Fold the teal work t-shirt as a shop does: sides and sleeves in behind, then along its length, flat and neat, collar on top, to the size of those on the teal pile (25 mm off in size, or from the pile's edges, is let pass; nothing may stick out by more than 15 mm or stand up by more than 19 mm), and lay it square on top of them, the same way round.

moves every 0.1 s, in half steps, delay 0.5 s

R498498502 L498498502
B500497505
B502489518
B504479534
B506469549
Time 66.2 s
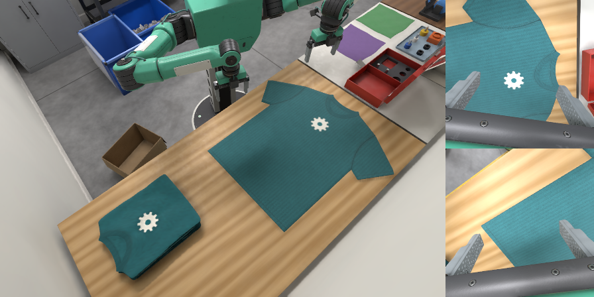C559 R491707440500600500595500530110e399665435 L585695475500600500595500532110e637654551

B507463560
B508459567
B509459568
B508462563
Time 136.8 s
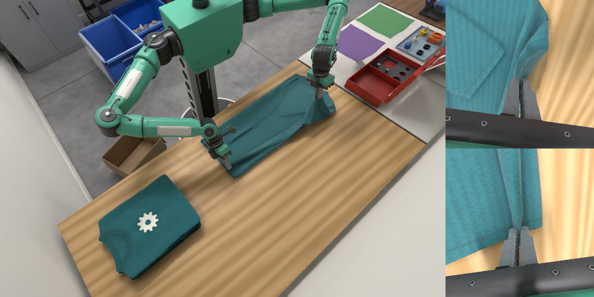C559 R484762382534584458553447434004e375692402 L589737457512598485562481424004e613671552

L478524533494500496500
L476524533496500496500
L474524533496500498500
L474524531494500496500
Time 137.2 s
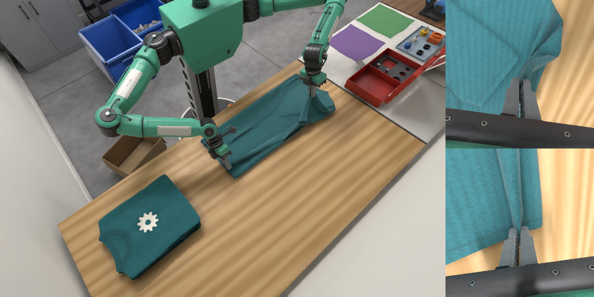C559 R484762382534584458553447434004e375692402 L585742465515597482561477424004e614673558

L476524531494500496500
L476524531494500496500e501508510
L476524529494500496500
L476524527494500496500
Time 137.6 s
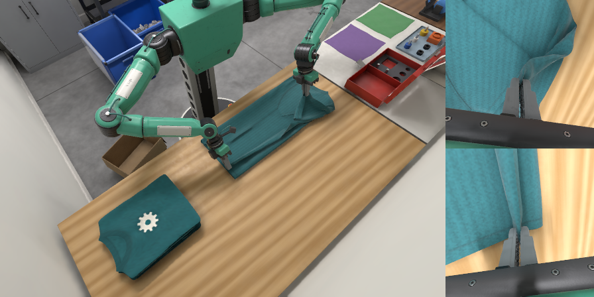C559 R484762382534585459553447434004e375692402 L580748472518596479560472425004e615676562

L481522525
L487516519498500498500
L489510513498500498500
L494506508498500498500
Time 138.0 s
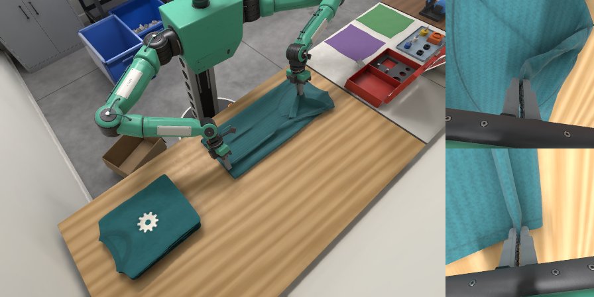C559 R484762382534584458553446434004e375692402 L575753478521594475559467427004e615679565

hold
L498498502
hold
hold
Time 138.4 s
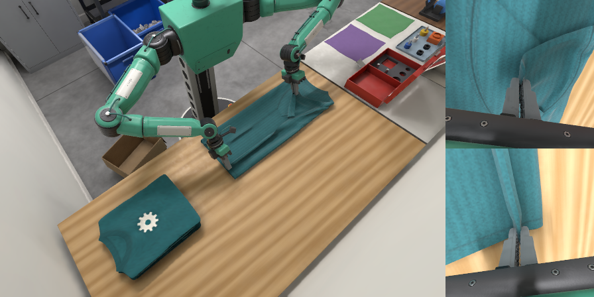C559 R484762382534585458553447434004e375692402 L571758482523593472559464428004e615681567

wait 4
R498500502 L498500504
L496502506
R498500502498500500500 L496506508
R498502504 L493508512500500502500
R496504504498500498500 L491508514502500502500
R496504504 L489508513502500502500
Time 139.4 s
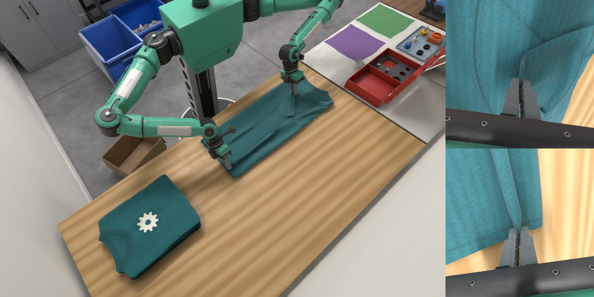C559 R484762382534584458553447434004e376692402 L571758483524593472559463428004e615682567

R496504504496500498500 L489510513
R498502504 L489510515502500502500
R496502506498500498500 L489508517
R496502506496498498500 L489506517502500502500
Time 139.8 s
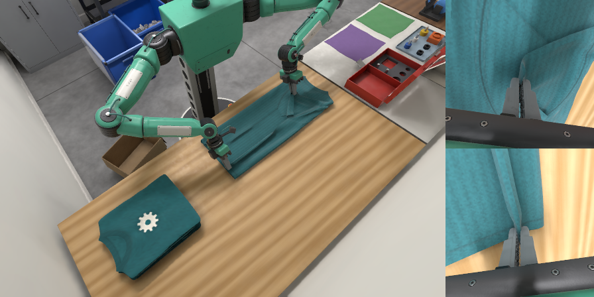C559 R484763383534584458553446435004e375692402 L570760485523593472559464428004e615683567

R496502506496500498500 L489504515504500502500
R498502504498500498500 L491504512504500502500
R498502504498500498500 L493504510
L494502508
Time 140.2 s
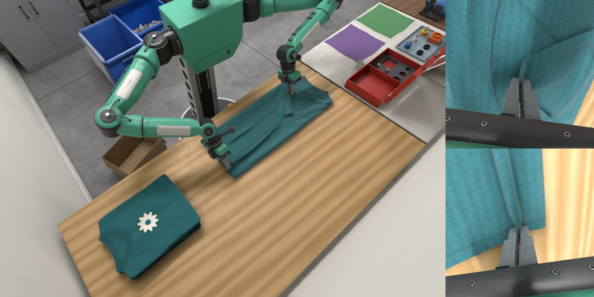C559 R483764383535583456552444436004e375694403 L568762487521594473559466427004e615684568

L496498506500500502500
L498498502
L500498500500500500500
hold
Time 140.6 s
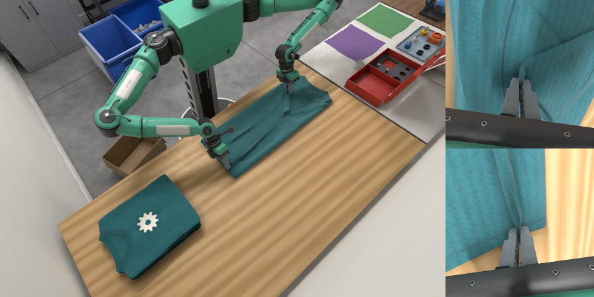C559 R483765384537581455552442437004e373694403 L566764490520595475560468426004e615685568

hold
hold
hold
hold
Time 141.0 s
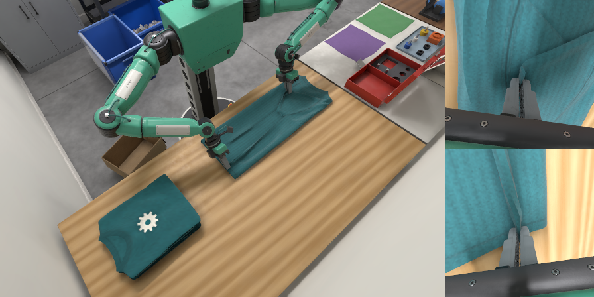C559 R483765384537581454551441437004e373695404 L565764491519595475560469426004e615685569

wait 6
R498498502502500502514 L498500504502500500514
R498498504506500504500 L498500504504500502500
R498498504512500507500 L498498504506500504500
R496498504515500511500 L496498504508500506500
R494498506517500515500 L494500506510500507500e501490490
R494496506519500515514 L494500508510500507514
R494498508519500515500 L494498508510500507500
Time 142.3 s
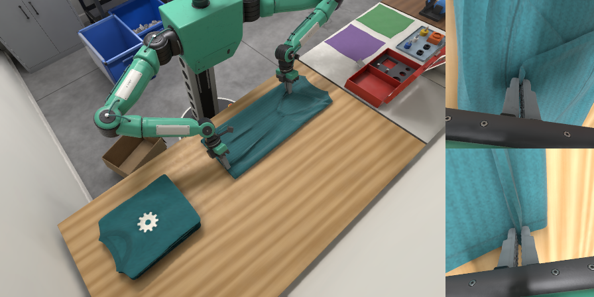C559 R483765384536581455552442437016e373695403 L565764491519595476560469426010e615685569

R494498508519500517500 L494498508510500509500
R494498508519500515500 L494498508510500509500
R494498508515502513500 L496498508508500506500
R496498506511500511500 L496498508506500504500
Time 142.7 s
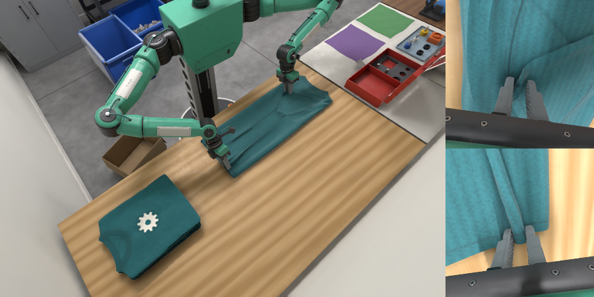C559 R482764385530588464556453432018e376692402 L564764492515597482561476425018e615684568

R498496504508500506500 L496500506504500502500
R498498502504500504500
L498498502502500500500
R498498502500500500500
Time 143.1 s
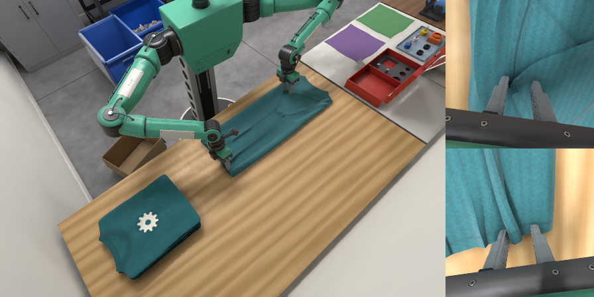C559 R481764386519596477560470426032e380690401 L563764493509599489562485423032e615683567

hold
hold
hold
L498500502502500504500
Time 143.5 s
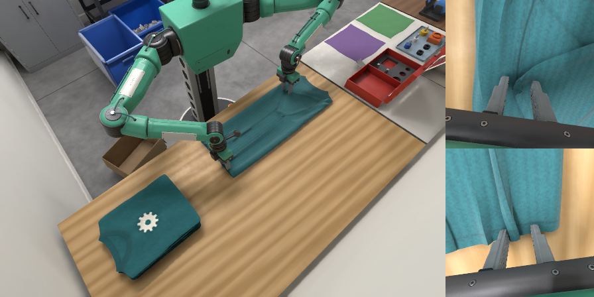C559 R480764387514598484562479424032e382690400 L563764494507599492562489423032e615683567

L498498504508500506500
R500500502 L498498504511500511500
L496498506515500513500
R498502502 L496498508519500515500
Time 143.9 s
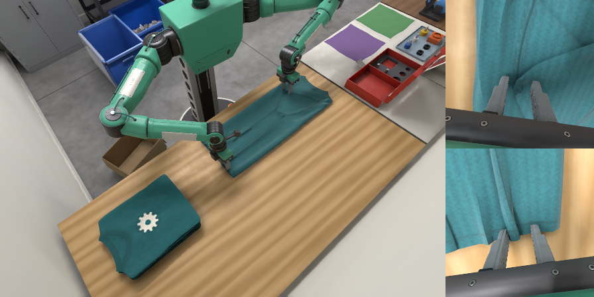C559 R480764387513598484562479424032e382690400 L563764494507599492563489423032e615683567

L494496508521500517500
R498502502 L492496508521500519500e499496480
L489496511519500517500e499498482
R500502502 L485498521517500513500e501502490
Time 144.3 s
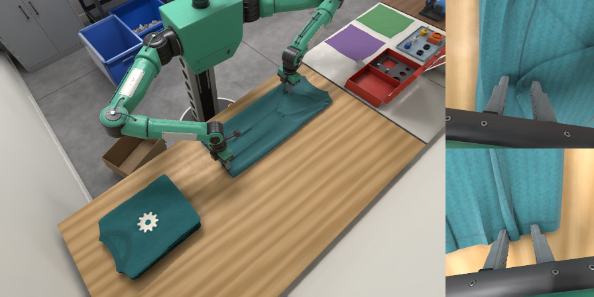C559 R480764387513598484562479424032e382690400 L562764494501600499563498422032e615683566

R500502502 L478498529513500511500e500502496
L481496525508500506500
R500500502 L487494517504500502500
L493492510
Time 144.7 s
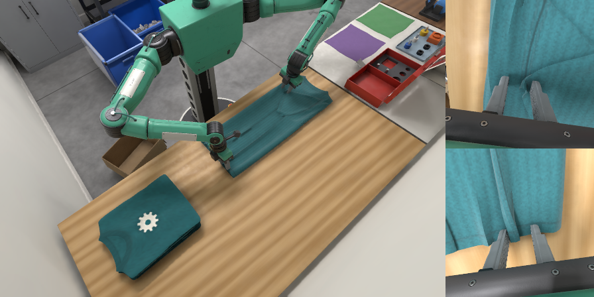C559 R480765387513598484562479424032e382690400 L561764496488598514562518424032e615682563

L498486504498500498500
R498500500 L500478504494500496500
L500472504494500496500
L502466504496500496500
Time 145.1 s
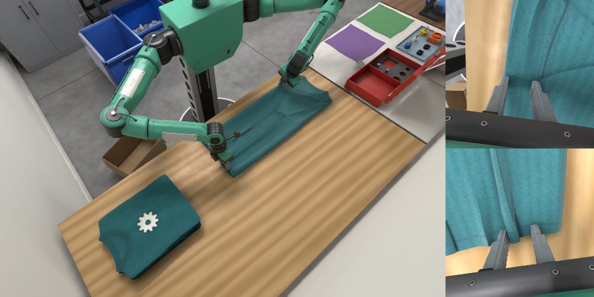C559 R480766387513598484562479424032e382690400 L557763500482596522560529426032e615682563

L502462504496500496500
L502462504496500498500
L502466504496500498500
L500472502
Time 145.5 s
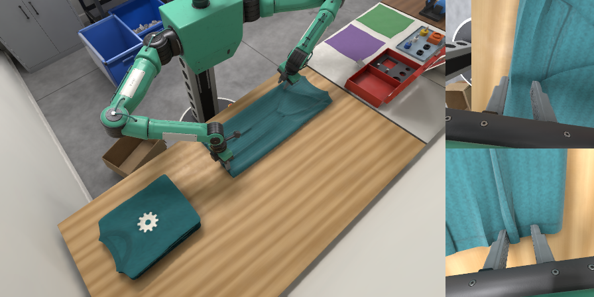C559 R480766387513598484562479424032e382690400 L557760501483597520561526425032e615681564

L500478502498500498500
L500488502
hold
hold
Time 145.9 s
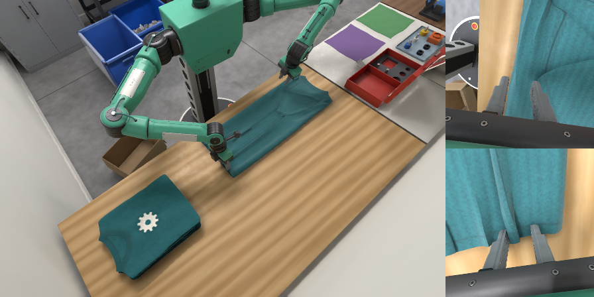C559 R480766387513598484562479424032e382690400 L558752502485597517561523424032e615679568

hold
hold
R500500502
hold
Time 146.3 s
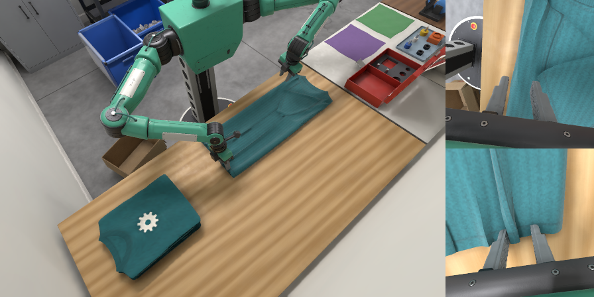C559 R480766387513598484562479424032e382690400 L558748502487598516562521424032e615677570

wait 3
R502500498
R504500496
R504500494
R504500494
R504500494
R504498494
hold
hold
